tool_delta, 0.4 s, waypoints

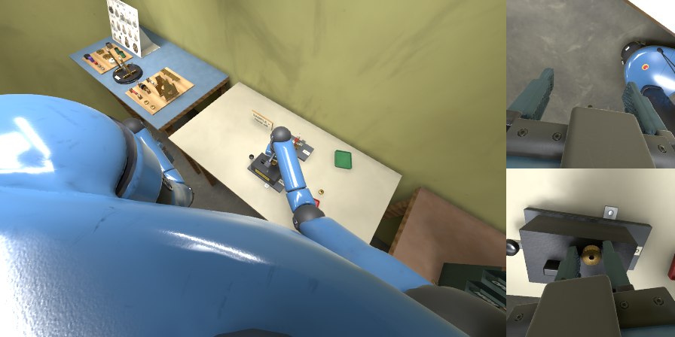R 106 758 395, 0 100 0, 93 0 -35, 33. L -451 732 412, 0 100 0, 93 0 -37, 94. Base. Camera 855, 0 90 43, 100 0 0

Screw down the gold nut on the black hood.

R500500500500500398500 B500500500
